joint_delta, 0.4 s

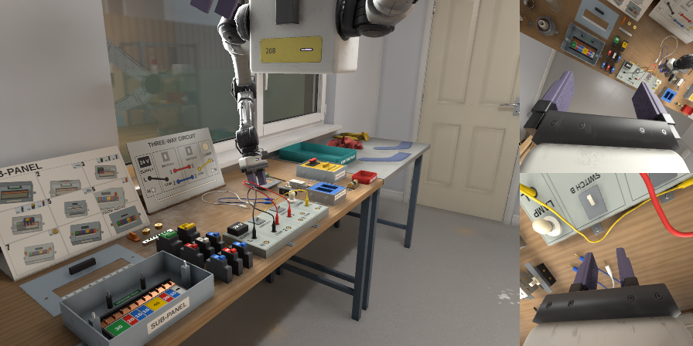R joints -53 27 -24 122 11 -50 135, 26 -160 912, 10 34 -94, 96 -28 0, 32. L joints 104 35 -84 112 -76 71 4, 467 40 1446, 12 -43 -89, -96 -27 0, 94. Torso joints 768. Base. Camera 1057 553 1336, -79 -54 -29, -56 83 0

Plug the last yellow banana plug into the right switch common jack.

R512514554460634638530500 B500500500
